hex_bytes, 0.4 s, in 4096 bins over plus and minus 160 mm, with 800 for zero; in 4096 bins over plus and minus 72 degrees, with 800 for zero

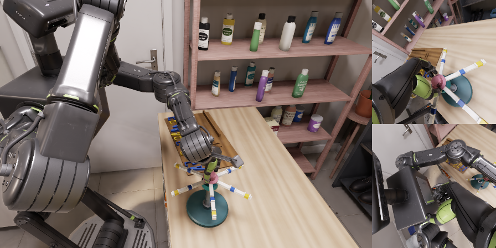R -247 231 541, -82 57 12, 51 60 62, 49, tips 15 15 124, 21 79 125, 4 79 125, -12 80 122, -27 82 110. L 91 574 520, 0 100 0, -43 0 -91, 39, tips 15 -19 124, 24 -74 125, 7 -73 125, -10 -40 66, -21 -39 60. Base. Camera 759, 1 59 81, 100 -2 0

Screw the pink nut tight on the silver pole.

7FC7FD8008008008007BD80080080080080080080080080080080080080080080081580F803800800800960800800800800800800800800800800800800800800800800800800
